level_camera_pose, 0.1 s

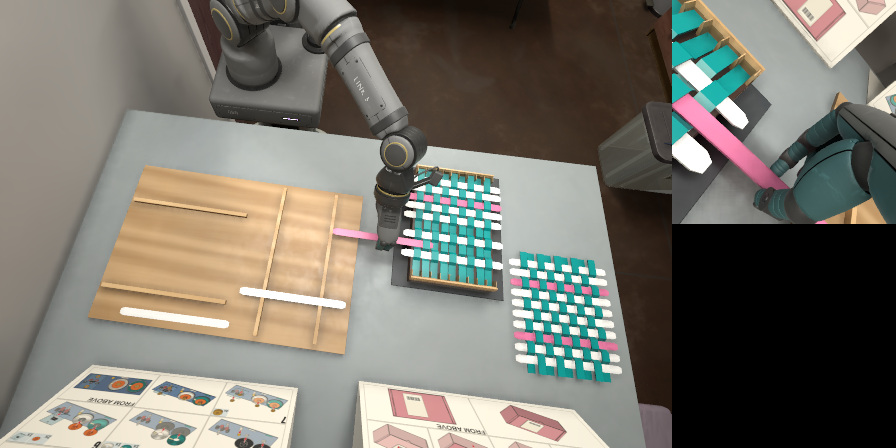R 132 651 197, 1 100 5, -16 5 -99, 6, tips 13 25 105, 13 51 105, 6 37 61. Base. Camera 690, 4 94 33, 100 -5 0
R533663299501600505484505401006t500500500i500500500m500500500 B500500500

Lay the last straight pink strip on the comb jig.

R537663298501600505484505401004t500502499i500499500m500500501
